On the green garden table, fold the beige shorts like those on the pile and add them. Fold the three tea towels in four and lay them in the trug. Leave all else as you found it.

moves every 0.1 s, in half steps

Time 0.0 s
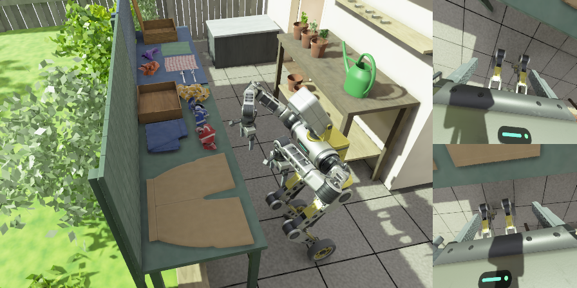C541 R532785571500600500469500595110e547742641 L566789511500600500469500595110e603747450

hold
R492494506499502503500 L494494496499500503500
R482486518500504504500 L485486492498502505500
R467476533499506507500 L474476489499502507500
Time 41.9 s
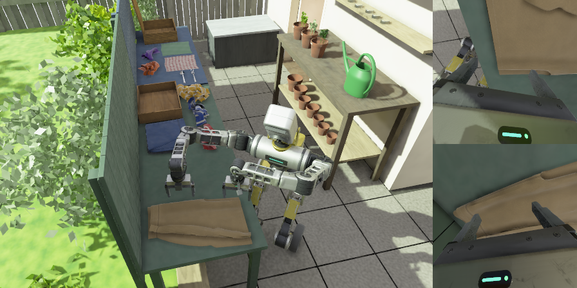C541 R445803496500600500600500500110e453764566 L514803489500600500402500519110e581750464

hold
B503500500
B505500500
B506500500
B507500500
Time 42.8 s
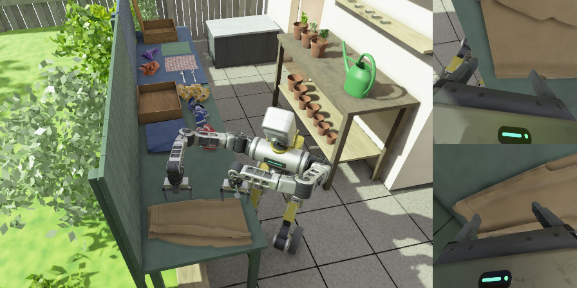C541 R442803491500600500600500500110e450764561 L511804484500600500402500519110e579750458

B510500500
B509500500
B508500500
B507500500
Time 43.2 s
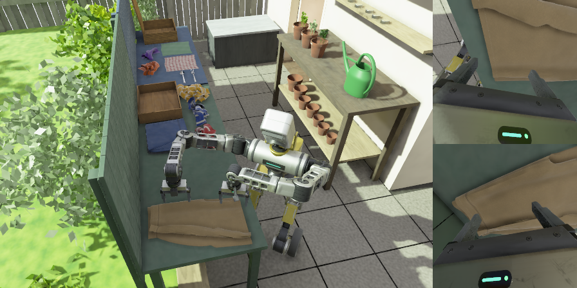C541 R440803488500600500600500500110e448764557 L509803481500600500402500519110e577750455

B506500499
B505500499
hold
hold
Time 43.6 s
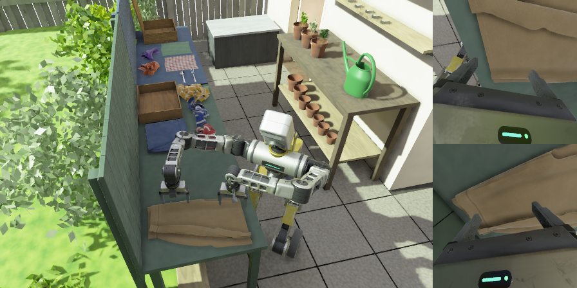C541 R439803486500600500600500500110e447764556 L508804479500600500402500519110e576750453

hold
hold
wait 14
R497508495 L497508495
R494518488 L494518488
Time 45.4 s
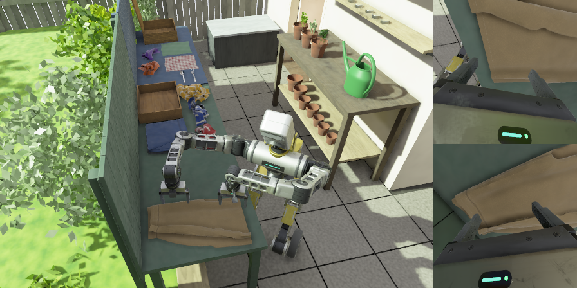C541 R439804486500600500600500500110e447764556 L508804479500600500402500519110e576750453

R490532480 L490532480
R488538477 L488538477
R485542476 L487542475
R484542474 L487542475
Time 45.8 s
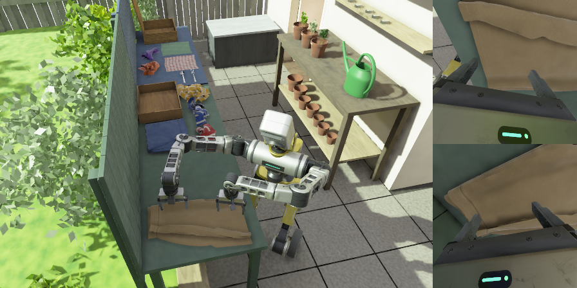C541 R436811481500600500600500500110e447766552 L506812474500600500402500519110e574755452

R486542473 L487540475
R486540473 L487540475
R485540476 L484542474
R487540475 L487540475
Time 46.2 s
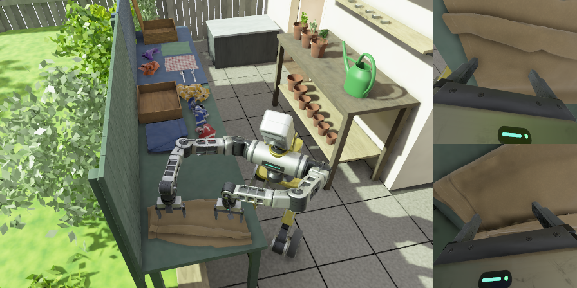C541 R433820475500600500600500500110e447769546 L503821469500600500402500519110e573761451

R490532480 L490534480
R493522486 L493522486500500500500
R495512494 L496512493
R498504496
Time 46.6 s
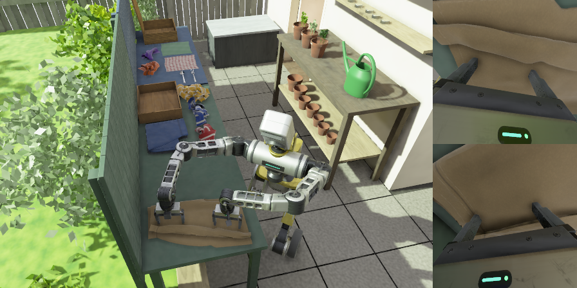C541 R432826472500600500600500500110e448771542 L501826465500600500402500519110e571765450

hold
hold
hold
R502500495 L502500495e501490502
R503500487 L503500487500498500500e502494499
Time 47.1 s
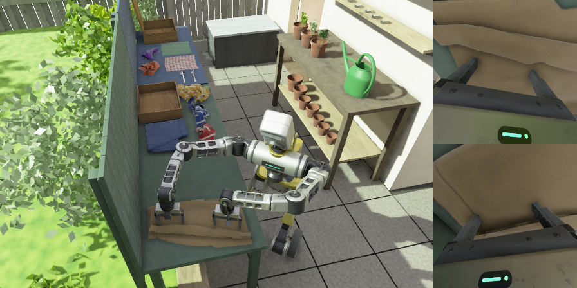C541 R432826472500600500600500500110e448771542 L501826465500600500402500519110e571764451

R502500479500502500500 L503498480500496500500
R504500473 L503500476500494500500
R506500472500502500500 L505500475500494500500
R506500472500502500500 L507500474500494500500
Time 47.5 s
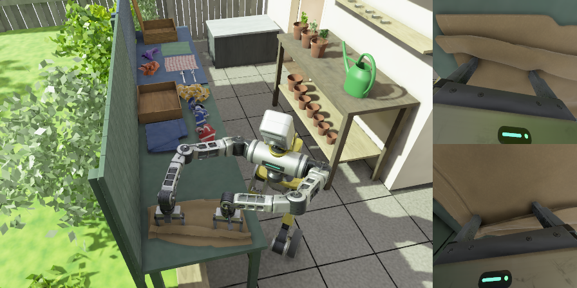C541 R433826466500600500600500499110e450771536 L502826460500600500401500515110e573764449

R503500471500504500500 L506500472500494500500
R505500470 L504500473500494500500
R505500470500502500500 L504500473500494500500
R506500472500502500500 L506500472500492500500
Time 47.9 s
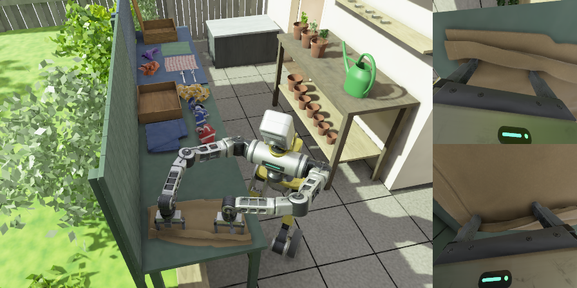C541 R434826460500600500600500497110e452771530 L503826454500600500401500511110e575765448

R504500473498502501500 L505500470500492500500
R503500471497504499500 L505500470500492500500
R505500470496504500500 L506500472500492500500
R505500470494502501500 L506500472500490500500
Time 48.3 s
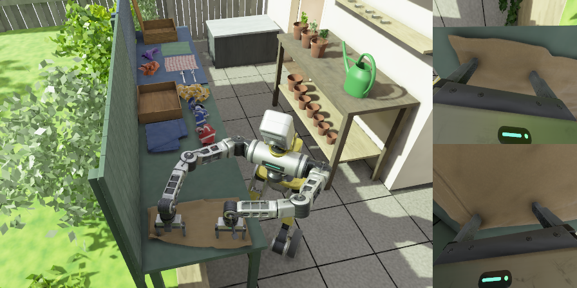C541 R435826454500600499600500494110e455772524 L504826448500600500400500504110e576765447

R503498471494502501500 L504498473500490500500
R503498471494504501500 L503498471500490500500
R505498470494504501500 L505498470500490500500
R504498473494502501500 L505498470498490501500
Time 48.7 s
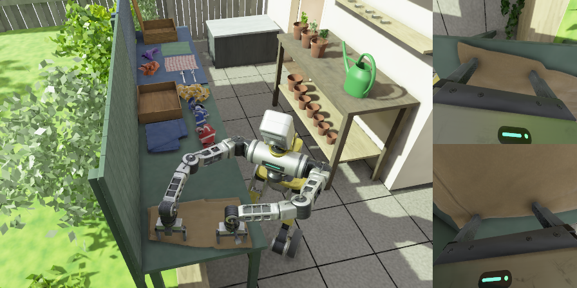C541 R436825448499600494600500492110e458772520 L505826442500600500400500497110e577766446

R504498473494502501500 L505498470498490501500
R504498473492504502500 L503498471500490500500
R504498473494504501500 L504498473500488500500e498496501
R503498476493502499500 L504498473500490500500
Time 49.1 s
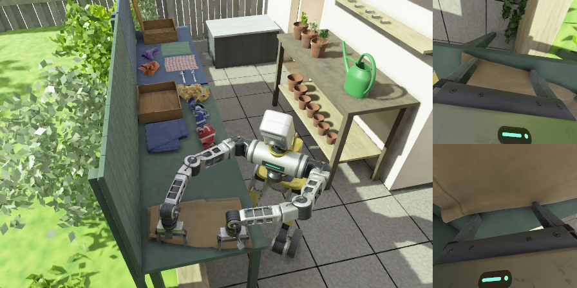C541 R436825442498599489599500489110e460773516 L506825436500600500401500489110e578766445

R505498479494502501500 L504498478500492500500
R502498486 L502500483500494500500
hold
R501500497499500498500
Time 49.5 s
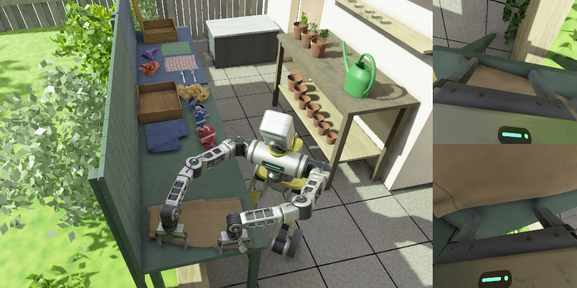C541 R437824439498599487599500488110e462773514 L507825432500600500401500484110e578766445

hold
hold
R500482500 L502480499
R503460501500500500460 L501460497500500500460
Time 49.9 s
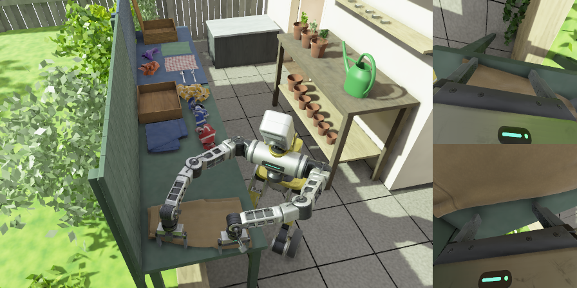C541 R437823439499599486599500488110e462772514 L507824432500600500401500484110e578766445

R508438503501496502460 L501440493500500500460
R509432504502492504465 L503432492497502499470
R509444504503480505500 L503442489496506500500
R511462503505470509500 L503462489496510500500
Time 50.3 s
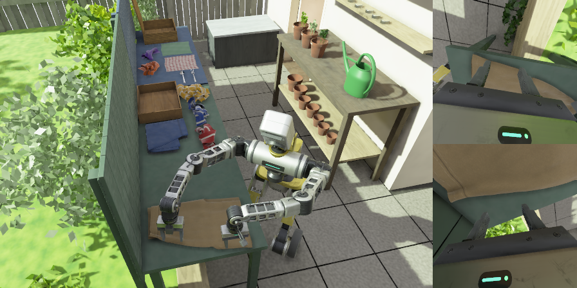C541 R439810440497599487600502496062e463766514 L507811430500600498401499486060e578760447

R510472502505464511500 L504472487494512501500
R513474503505464511500 L504474487494512501500e509478504
R513474503505464511500 L507474487494510501500e508478503
R511476503505464509500 L505474488494510501500
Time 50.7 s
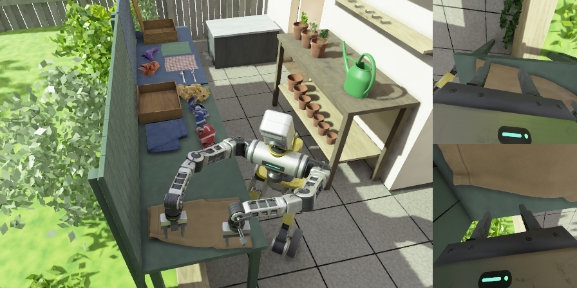C541 R441804440493599490597510523061e464763514 L508805428499600494400498495060e579756448

R512476501505464509500 L507476487492512502500
R513476500505464509500 L507476487492512502500
R515478499505464511500 L507478487494510501500
R513480500504466512500 L507478487494510501500
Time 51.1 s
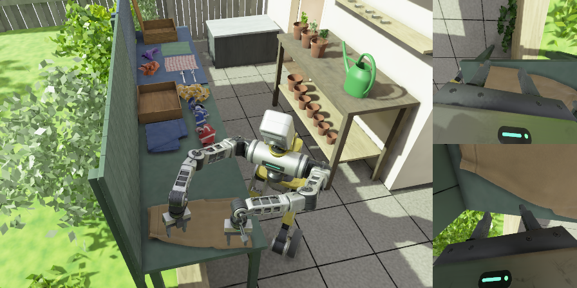C541 R444799440488599491586515549061e465760514 L510800425497599489400497503060e581754447

R515482499504466512500 L509480486494510501500
R515482499505464509500 L509480486494512501500
R517482498505464509500 L510482484494512501500
R517482498505464511500 L511482486494510501500
